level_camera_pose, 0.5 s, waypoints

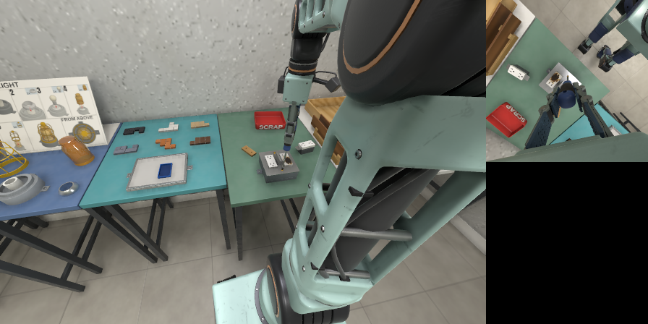R 148 329 448, 4 100 -1, -37 0 -93, 31. Base. Camera 549, 0 71 70, 100 0 0
R537582362504600499463500407031 B500500500

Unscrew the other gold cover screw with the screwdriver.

R537583362503600503570501429022
